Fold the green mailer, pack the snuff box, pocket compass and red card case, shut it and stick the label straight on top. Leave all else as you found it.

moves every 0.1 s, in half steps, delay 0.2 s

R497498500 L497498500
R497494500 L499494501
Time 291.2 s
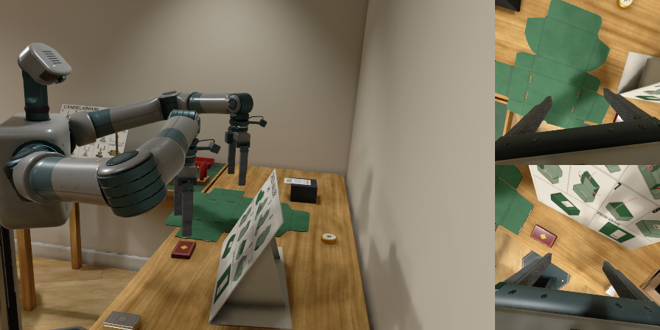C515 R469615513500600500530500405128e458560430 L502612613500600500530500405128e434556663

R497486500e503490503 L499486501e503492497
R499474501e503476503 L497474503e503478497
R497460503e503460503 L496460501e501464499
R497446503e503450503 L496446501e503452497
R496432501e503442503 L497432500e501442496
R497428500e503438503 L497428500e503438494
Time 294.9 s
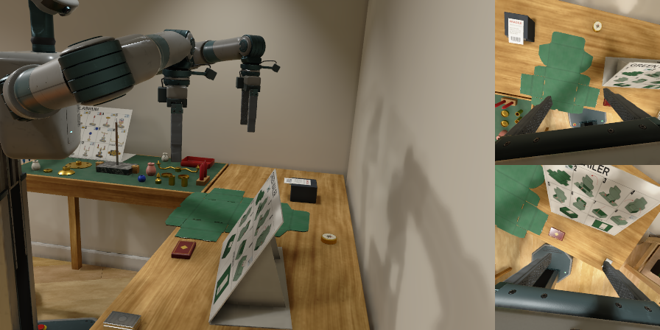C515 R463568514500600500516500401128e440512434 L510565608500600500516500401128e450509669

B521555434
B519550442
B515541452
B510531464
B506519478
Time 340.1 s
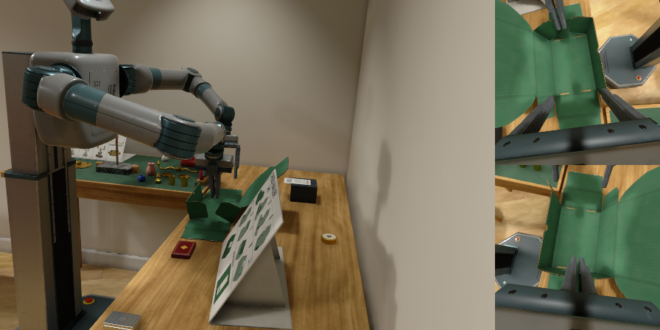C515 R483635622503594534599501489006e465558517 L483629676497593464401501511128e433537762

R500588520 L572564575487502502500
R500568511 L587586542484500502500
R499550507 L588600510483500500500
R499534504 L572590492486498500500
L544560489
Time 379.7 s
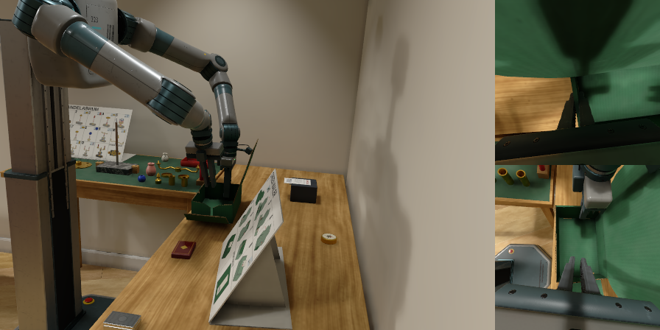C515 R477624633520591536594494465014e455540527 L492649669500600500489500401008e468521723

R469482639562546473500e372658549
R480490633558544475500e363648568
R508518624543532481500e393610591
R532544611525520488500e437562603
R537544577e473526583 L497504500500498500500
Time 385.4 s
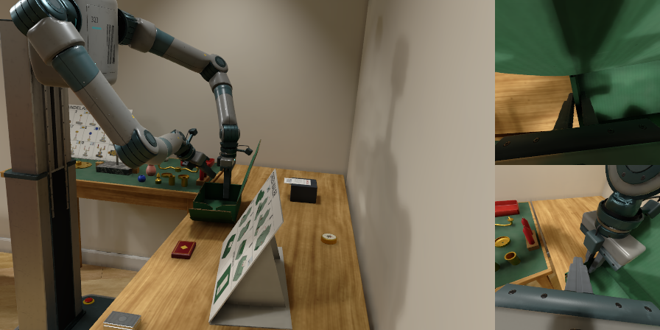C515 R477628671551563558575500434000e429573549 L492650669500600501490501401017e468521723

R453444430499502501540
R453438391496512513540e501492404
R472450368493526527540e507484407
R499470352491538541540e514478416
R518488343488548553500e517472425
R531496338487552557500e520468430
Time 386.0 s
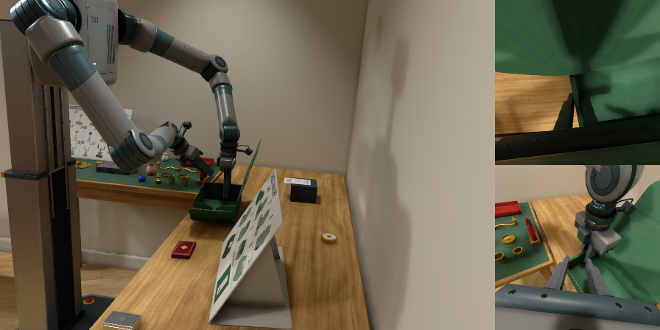C515 R471620658551567554571503430040e428572536 L492650669500600501490501401017e468521723

R534498335487554560500e521466435
R532498334486554558500e521464437
R531498332486554561500e521462440
R528496333486556561500e522460443
R529496334484556560500e522458446
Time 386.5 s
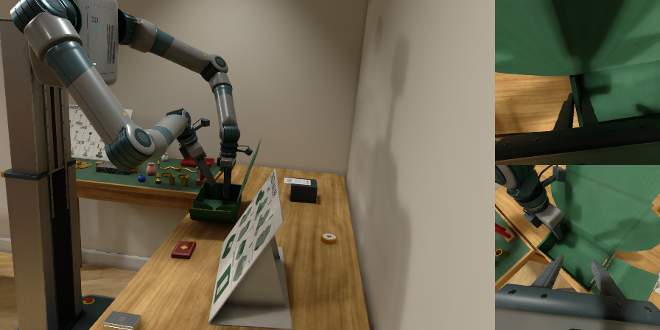C515 R478619623534589531535518408070e432565519 L492650669500600501490501401017e468522723

R521502337486552555500
R517510338488544547500
R504526340492530534500
R496542343
R487556346
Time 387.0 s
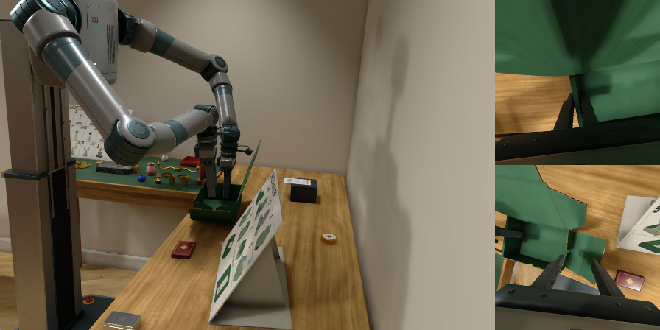C515 R483619594509598516498516401070e434560510 L492650669500600501490501401017e468522723

R484558355
R487544393
hold
hold
hold
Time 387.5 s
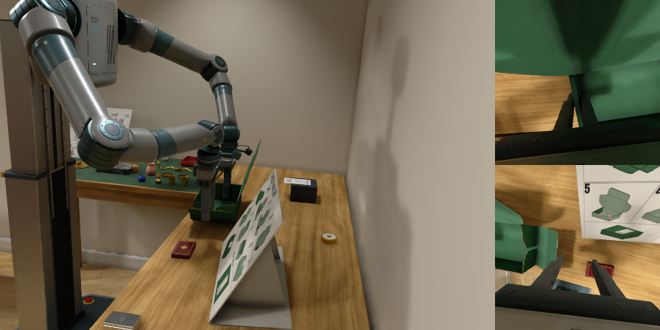C515 R481630563501599514489514402070e422558491 L492650669500600501490501401017e468522723

R499500499
hold
L499498499500500500484
L499498496499496499500
R500498500 L500498494499494499500
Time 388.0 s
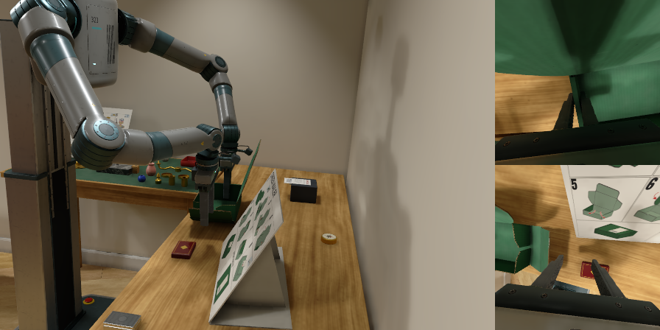C515 R481630562501599514490514402070e421558491 L492650669500600501490501401017e468522723

R511504508500496500500e517494511
R523512517500494500500
R522526524500494500500 L499504499
R513532529 L499508499
R505516544
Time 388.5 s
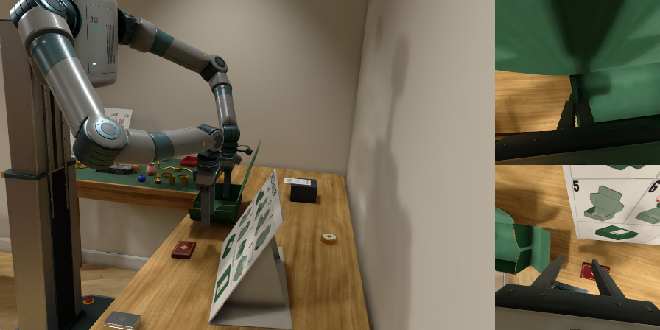C515 R483631563501599514491514401070e423557492 L492650668500600500492500400009e468522723

R504492557
R504472568
R506464572
R504462576
R506464578
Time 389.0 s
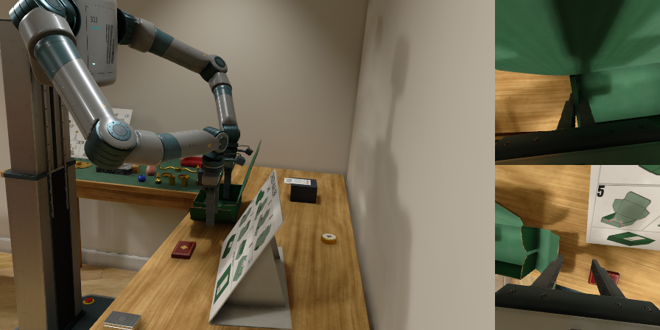C515 R485633572501599514492514401070e427559500 L492650668500600500493500400009e468522723

R506466578
R506470578
R506480581
R504488582e532500564
R504494582
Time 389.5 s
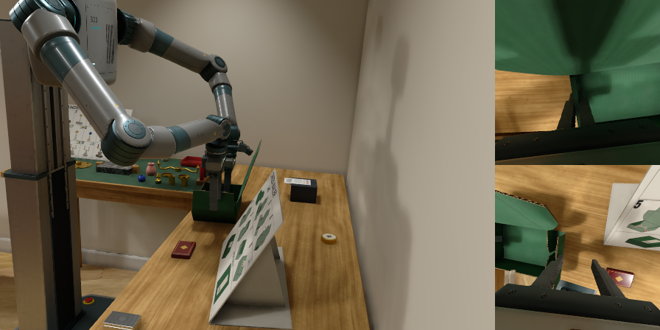C515 R486626588501599514493514401070e435560513 L492650668500600500493500400009e468522723

R504502582
R504514579
R504528573
R501544559
R501556545
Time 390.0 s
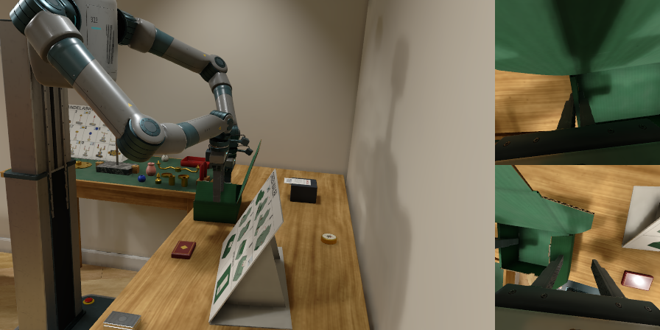C515 R487626603501599514492514401070e439560524 L492650668500600500493500400009e468522723

R499550533493498499500
R500538525486498500487
R499524518480500500500
R499518513477500500478
R500516506483500500500
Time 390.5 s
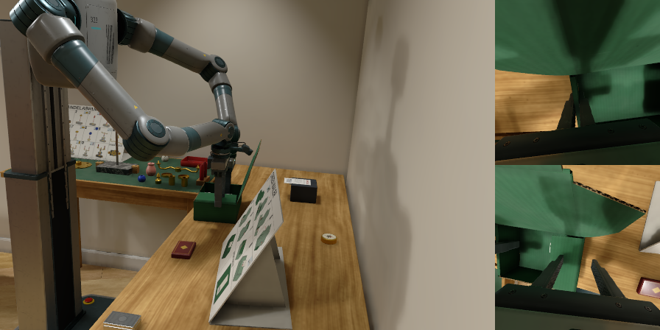C515 R488635613501599511493511401066e440562535 L492650668500600500493500400009e468522723

R500518500489500500496
R499520496 L497508500500500500500
R498524493497500500496
R498522493
R498520493500500500496
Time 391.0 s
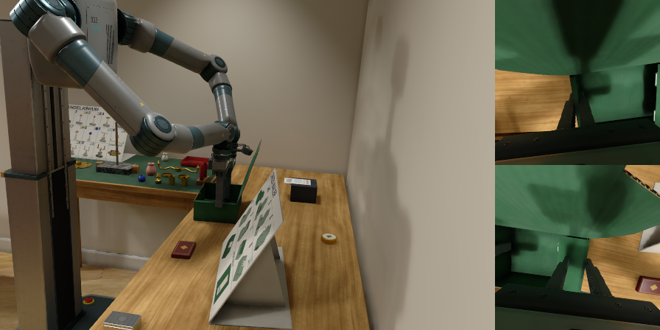C515 R488638614500600500493500400040e441562543 L492650668500600500493500400009e468522723

R498518493
R498518493500500500495
R498520493
R498520493500500500496
R497522492
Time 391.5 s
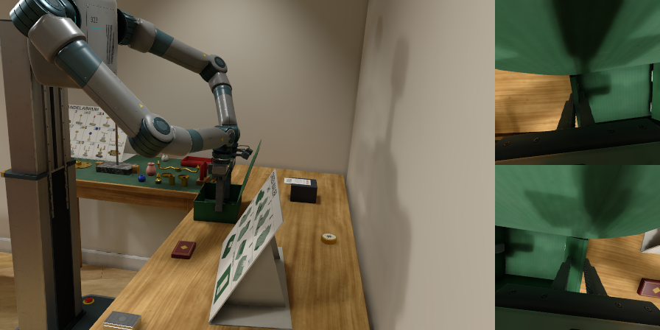C515 R488642613500600500493500400029e440563544 L492650668500600500493500400009e468522723

R498522493500500500495
R497522492
R498526493500500500494
R498526490
R497528489500500500490
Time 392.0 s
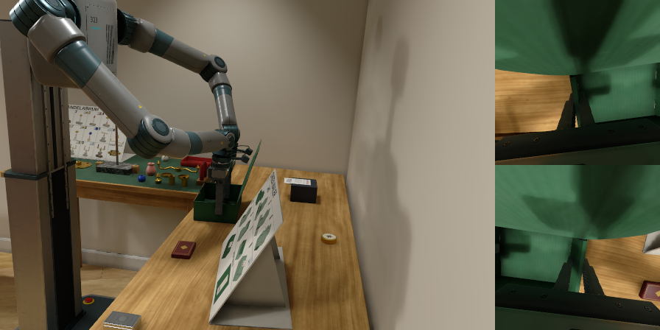C515 R488645613500600500493500400023e440563544 L492650668500600500493500400009e468522723

R497530486e497502500
R497532486497500500490e497502500
hold
hold
hold
